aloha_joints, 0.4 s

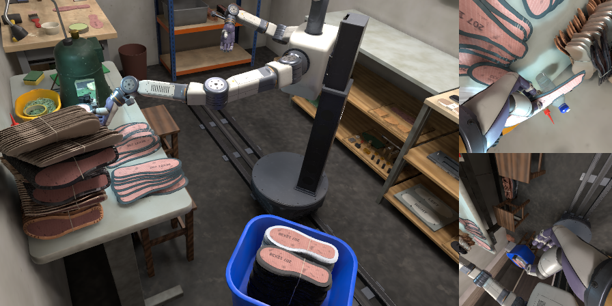R joints 59 39 -43 82 -65 95 -78, 534 -114 913, -41 91 2, 12 7 -99, 47, tips 15 16 125, 21 78 126, 4 78 125, -13 78 121, -28 80 109. L joints 79 57 -72 39 -141 48 41, 673 792 911, 66 75 4, 8 -13 99, 0, tips 15 -38 125, 21 -53 126, 4 -52 125, -13 -49 122, -28 -50 109. Torso joints 535. Base. Camera -250 1540 1706, 30 -70 -65, -90 -44 6
[1.378, 0.999, -1.259, 0.686, -2.457, 0.841, 0.717, 0.00, 0.015, -0.038, 0.125, 0.021, -0.053, 0.126, 0.004, -0.052, 0.125, -0.013, -0.049, 0.122, -0.028, -0.050, 0.109, 1.032, 0.680, -0.743, 1.426, -1.139, 1.661, -1.360, 0.49, 0.015, 0.016, 0.125, 0.021, 0.078, 0.126, 0.004, 0.078, 0.125, -0.013, 0.078, 0.121, -0.028, 0.080, 0.109, 0.535, 0.000, 0.000, 0.000]

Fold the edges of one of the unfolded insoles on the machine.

[1.378, 0.999, -1.259, 0.687, -2.457, 0.841, 0.718, 0.00, 0.016, -0.050, 0.121, 0.020, -0.045, 0.123, 0.004, -0.051, 0.124, -0.012, -0.047, 0.121, -0.028, -0.050, 0.109, 1.032, 0.680, -0.743, 1.426, -1.139, 1.661, -1.360, 0.49, 0.015, 0.016, 0.124, 0.021, 0.078, 0.126, 0.005, 0.078, 0.125, -0.013, 0.078, 0.122, -0.028, 0.080, 0.109, 0.535, 0.000, 0.000, 0.000]
